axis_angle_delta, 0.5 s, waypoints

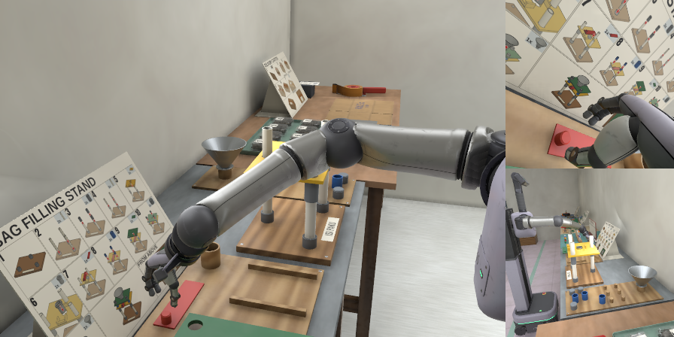R 644 -35 67, 0 0 -100, 92 -39 0, 44, tips 13 11 104, 20 67 105, 5 67 105, -8 34 56. Base. Camera 247 613 617, 29 -88 -37, -95 -31 -1

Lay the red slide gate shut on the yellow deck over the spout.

position: 0.1 0.0 -2.0; rotation: -0.21 -0.92 -0.33 0.6; gripper: 4.3; thumb: 0.0 0.0 0.0; index: 0.0 -0.1 0.0; middle: 0.0 0.0 0.0; ring: 0.0 0.0 0.0
base: 0.0 0.0 0.0
